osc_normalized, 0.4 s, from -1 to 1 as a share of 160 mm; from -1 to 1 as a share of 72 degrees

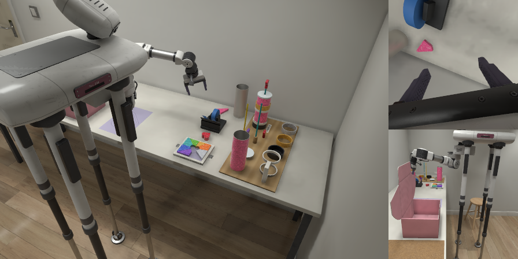R 736 -70 188, 31 -4 -95, -66 71 -24, 91. Base. Camera -443 -884 1003, 65 46 -61, 58 -81 0

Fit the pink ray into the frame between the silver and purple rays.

[0.453, -0.285, -0.393, 0.010, 0.057, -0.010, -0.66, 0.000, 0.000, 0.000]
